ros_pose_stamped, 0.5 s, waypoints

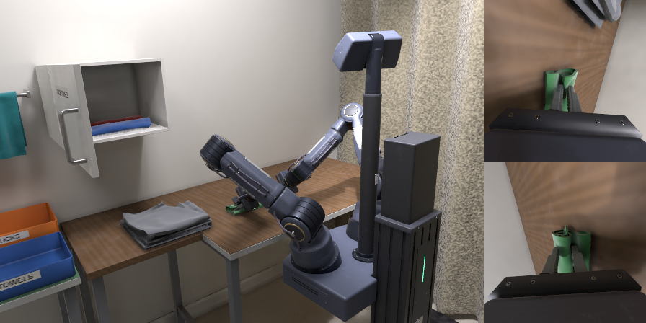R 539 -111 30, 76 -1 -65, -65 0 -76, 25. L 539 112 29, 77 -1 -64, 64 -1 77, 8. Base. Camera -684 951 665, 78 -56 -28, -59 -80 -6
right_pose: {position: {x: 0.5392, y: -0.1110, z: 0.0301}, orientation: {x: -0.639, y: 0.644, z: -0.300, w: 0.294}}
right_gripper: {position: 0.0250}
left_pose: {position: {x: 0.5392, y: 0.1117, z: 0.0291}, orientation: {x: 0.644, y: 0.636, z: 0.300, w: 0.302}}
left_gripper: {position: 0.0083}
base: {forward: 0.0000, left: 0.0000, turn_left: 0.000}

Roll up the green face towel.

right_pose: {position: {x: 0.5254, y: -0.1116, z: 0.0361}, orientation: {x: -0.650, y: 0.658, z: -0.270, w: 0.268}}
left_pose: {position: {x: 0.5391, y: 0.1118, z: 0.0290}, orientation: {x: 0.644, y: 0.634, z: 0.300, w: 0.305}}
left_gripper: {position: 0.0066}
base: {forward: 0.0000, left: -0.0001, turn_left: 0.000}
